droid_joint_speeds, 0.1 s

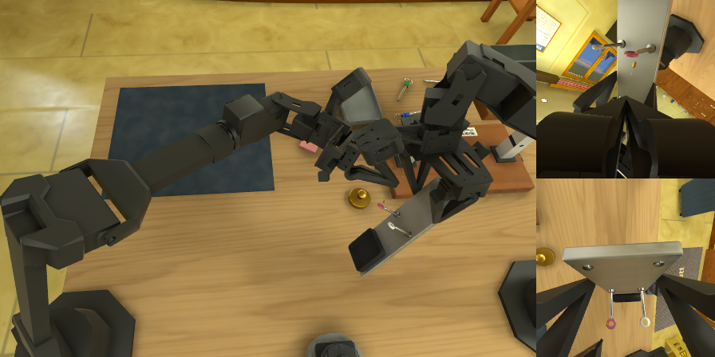R joints 59 14 65 18 115 -28, 201 -119 1031, -38 -7 -92, -92 -4 38, 60. L joints 52 28 75 89 76 -65, 236 -73 1044, -61 -79 -6, 65 -45 -61, 0. Camera 19 139 1472, 47 -6 -88, -7 -100 3

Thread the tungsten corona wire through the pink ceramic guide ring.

[0.00, 0.00, 0.00, 0.00, 0.00, 0.00, 0.17, 0.00, 0.00, 0.00, 0.00, 0.00, 0.00, 1.00]
